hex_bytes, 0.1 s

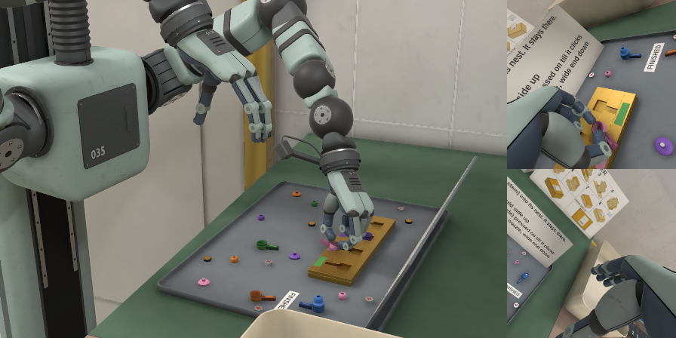R -30 271 846, 0 100 0, 84 0 -55, 81, tips 13 -10 103, 18 89 104, 3 90 105, -11 90 102. L 123 518 993, -22 97 -8, -54 -5 84, 5, tips 15 -26 91, 15 -50 92, 6 -37 56, -8 -35 50. Base. Camera 549, 0 36 93, 100 1 0

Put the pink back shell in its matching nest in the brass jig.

8008008008008008000008008008008008008008008008008008008007B27E27ED82D828726FFF800800800800800800800800800800800800800800800
